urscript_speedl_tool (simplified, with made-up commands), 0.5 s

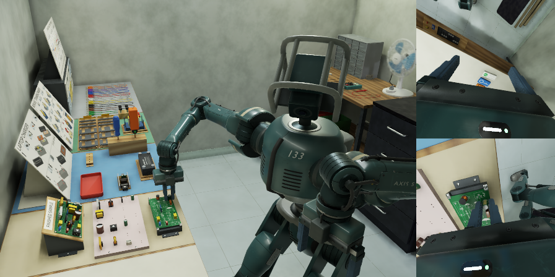R -150 833 1226, 0 100 0, 96 0 29, 16. L 238 549 575, 0 100 0, 56 0 -83, 110. Base. Camera 865, 0 43 90, 100 0 0

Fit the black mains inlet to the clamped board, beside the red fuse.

right: speedl(in_tool([0.000, 0.000, -0.024, 0.00, 0.00, 0.00]), a=5)
right: rq_move(217)
left: speedl(in_tool([0.000, 0.000, 0.000, 0.00, 0.00, 0.00]), a=5)
left: rq_move(0)
set_base([0.000, 0.000, 0.000])
